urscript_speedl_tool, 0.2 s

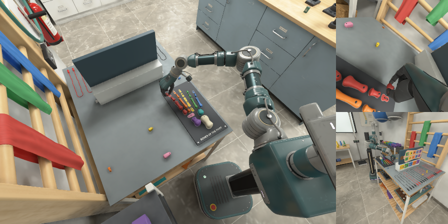R -22 833 588, -1 100 -5, -87 -3 -49, 4, tips 15 33 125, 15 61 126, 7 44 68, -10 41 61, -21 40 55. Base. Camera 1692, -2 88 48, 100 2 0

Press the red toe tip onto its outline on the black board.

speedl(in_tool([-0.036, -0.088, 0.029, 0.02, -0.02, -0.51]), a=5)
rq_move(255)
set_thumb([0.000, 0.000, 0.000])
set_index([0.000, 0.000, 0.000])
set_middle([0.000, 0.000, 0.000])
set_ring([0.000, 0.000, 0.000])
set_little([0.000, 0.000, 0.000])
set_base([0.000, 0.000, 0.00])
